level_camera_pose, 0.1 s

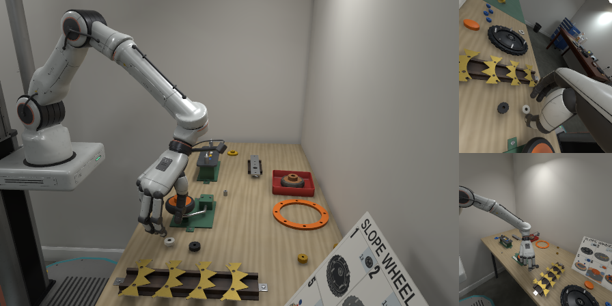R -158 512 787, 1 100 0, -58 0 -81, 46, tips 21 32 176, 34 99 177, 9 100 177, -14 57 93, -30 56 84. Base. Camera 1403, 0 36 93, 100 -1 0
R460628447501600500442500419046t500500500i500500500m500500500r500500500l500500500 B500500500

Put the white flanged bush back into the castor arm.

R460630447501600500442500419046t500499500i500502500m500501501r500501500l500499500
